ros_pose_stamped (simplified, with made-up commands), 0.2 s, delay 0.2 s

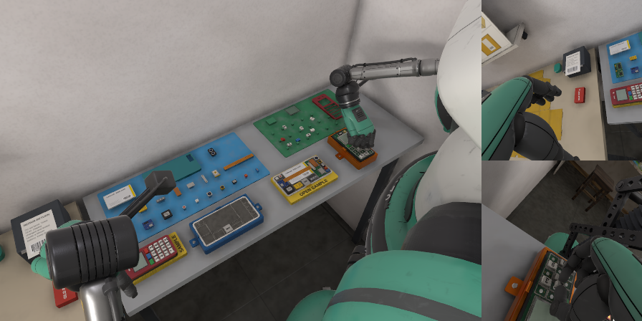R 247 -459 38, 0 0 -100, -90 45 0, 0, tips 17 35 107, 19 55 108, 7 45 63, -10 42 56, -22 41 51. L 415 274 340, 0 0 -100, -100 0 0, 96, tips 15 12 123, 21 -106 124, 4 -106 125, -12 -107 122, -28 -104 102. Base. Camera 116 328 812, 39 -53 -75, -83 -56 -3
right_pose: {position: {x: 0.2474, y: -0.4587, z: 0.0377}, orientation: {x: -0.526, y: 0.850, z: 0.000, w: 0.001}}
right_gripper: {position: 0.0002}
right_thumb: {thumb_x: 0.0174, thumb_y: 0.0346, thumb_z: 0.1065}
right_index: {index_x: 0.0189, index_y: 0.0553, index_z: 0.1078}
right_middle: {middle_x: 0.0067, middle_y: 0.0445, middle_z: 0.0627}
right_ring: {ring_x: -0.0104, ring_y: 0.0419, ring_z: 0.0562}
right_little: {little_x: -0.0217, little_y: 0.0410, little_z: 0.0510}
left_pose: {position: {x: 0.4150, y: 0.2736, z: 0.3404}, orientation: {x: 0.707, y: -0.707, z: 0.000, w: 0.000}}
left_gripper: {position: 0.0960}
left_thumb: {thumb_x: 0.0151, thumb_y: 0.0120, thumb_z: 0.1231}
left_index: {index_x: 0.0211, index_y: -0.1057, index_z: 0.1242}
left_middle: {middle_x: 0.0040, middle_y: -0.1062, middle_z: 0.1253}
left_ring: {ring_x: -0.0125, ring_y: -0.1069, ring_z: 0.1215}
left_little: {little_x: -0.0281, little_y: -0.1044, little_z: 0.1022}
base: {forward: 0.0000, left: 0.0000, turn_left: 0.000}

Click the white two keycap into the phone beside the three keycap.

right_pose: {position: {x: 0.2473, y: -0.4594, z: 0.0319}, orientation: {x: -0.499, y: 0.867, z: 0.000, w: 0.001}}
right_gripper: {position: 0.0000}
right_thumb: {thumb_x: 0.0184, thumb_y: 0.0386, thumb_z: 0.1045}
right_index: {index_x: 0.0197, index_y: 0.0506, index_z: 0.1053}
right_middle: {middle_x: 0.0067, middle_y: 0.0445, middle_z: 0.0626}
right_ring: {ring_x: -0.0106, ring_y: 0.0422, ring_z: 0.0560}
right_little: {little_x: -0.0217, little_y: 0.0420, little_z: 0.0510}
left_pose: {position: {x: 0.4149, y: 0.2737, z: 0.3404}, orientation: {x: 0.707, y: -0.707, z: 0.000, w: 0.000}}
